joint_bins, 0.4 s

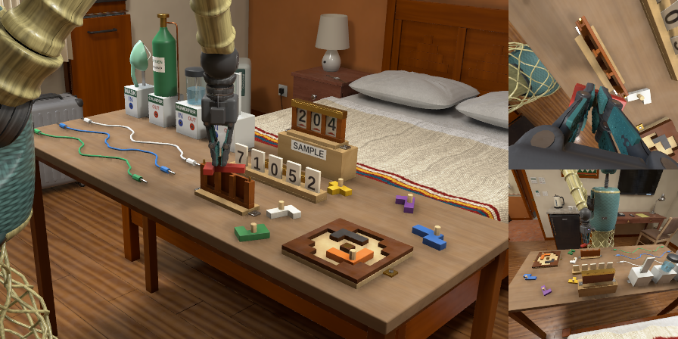R joints 148 19 17 127 -47 -35 -4, 586 -184 146, 1 1 -100, 77 -64 0, 8. Torso joints 607. Camera -189 -1414 665, 54 76 -36, 82 -57 1

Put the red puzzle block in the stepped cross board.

133 147 100 115 134 120 133 0 128
